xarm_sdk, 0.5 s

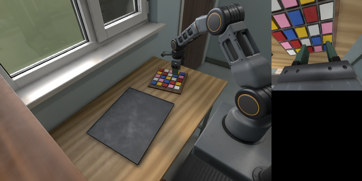R 512 -237 70, 0 -1 -100, 28 -96 1, 52. Base. Camera 106 545 689, 54 -51 -67, -75 -66 -9
arm.set_servo_cartesian([511.9, -237.3, 70.0, 179.6, 0.0, 16.4])
arm.set_gripper_position(472)
base.move(0.0, 0.0, 0.0)

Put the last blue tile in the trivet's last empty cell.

arm.set_servo_cartesian([477.7, -218.8, 171.2, 180.1, 0.2, 16.4])
arm.set_gripper_position(545)
